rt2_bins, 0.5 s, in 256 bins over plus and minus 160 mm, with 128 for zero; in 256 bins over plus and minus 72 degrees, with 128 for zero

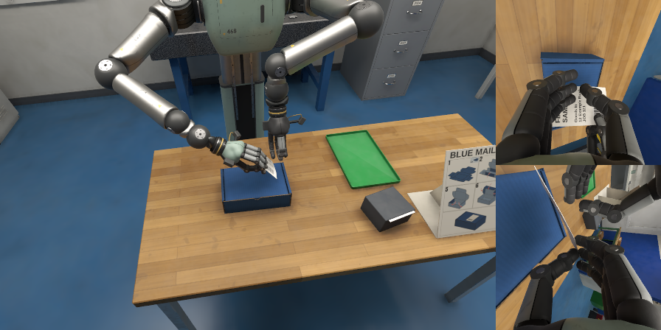R 579 -35 184, 27 82 -50, 15 47 87, 0, tips 0 -7 144, 23 3 146, 0 6 147, -23 2 145. L 523 41 169, 35 0 -94, 94 -4 35, 3, tips 0 11 145, 23 -10 147, 0 -10 147, -23 -10 147. Base. Camera 1211 -163 869, -69 9 -72, 17 98 -4

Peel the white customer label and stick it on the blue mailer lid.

0 130 110 85 117 132 126 255 128 128 128 128 128 128 128 128 128 128 128 128 132 84 95 128 128 126 248 128 128 128 128 128 128 128 128 128 128 128 128 128 128 128
